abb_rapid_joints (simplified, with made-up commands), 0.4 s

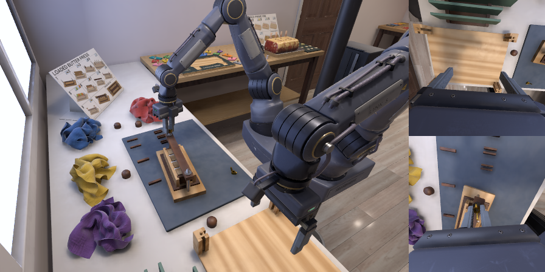R joints -13 30 -24 99 -9 48 73, 476 -270 947, 4 1 -100, -96 -26 -5, 15. L joints -1 19 -7 87 -19 73 0, 471 310 1065, 0 0 -100, 0 -100 0, 110. Torso joints 529. Base. Camera 743 493 1486, -40 -71 -58, -88 48 2
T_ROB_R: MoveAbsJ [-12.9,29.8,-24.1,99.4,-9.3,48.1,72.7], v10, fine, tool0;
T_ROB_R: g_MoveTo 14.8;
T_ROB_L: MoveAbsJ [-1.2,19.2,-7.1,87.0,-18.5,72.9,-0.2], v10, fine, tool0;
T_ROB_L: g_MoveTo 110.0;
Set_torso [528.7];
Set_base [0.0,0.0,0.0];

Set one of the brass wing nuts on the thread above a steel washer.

T_ROB_R: MoveAbsJ [-12.8,32.1,-24.3,97.3,-9.4,50.7,72.9], v30, fine, tool0;
T_ROB_R: g_MoveTo 0.3;
Set_base [0.2,0.1,0.0];
